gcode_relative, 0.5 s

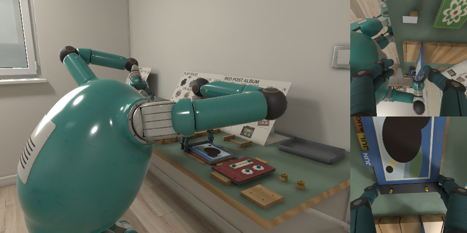R 374 -65 24, 0 5 -100, -100 5 0, 115, tips 0 -67 146, 12 65 147, -12 65 147. L 306 269 148, -3 -64 -77, 100 -4 0, 62, tips 0 40 146, 12 -39 147, -12 -39 147. Base. Camera -255 -822 378, 55 80 -24, 83 -56 0

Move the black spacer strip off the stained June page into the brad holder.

T1 G91 G1 X-0.1 Y0.0 Z-2.6 A0.0 B0.0 C0.0 S100.3
T1 M100 (thumb) 0.0 3.5 0.0
T1 M100 (index) 0.0 -0.9 0.8
T1 M100 (middle) 0.0 -2.1 0.1
T2 G91 G1 X0.0 Y0.0 Z0.0 A0.0 B0.0 C0.0 S62.2
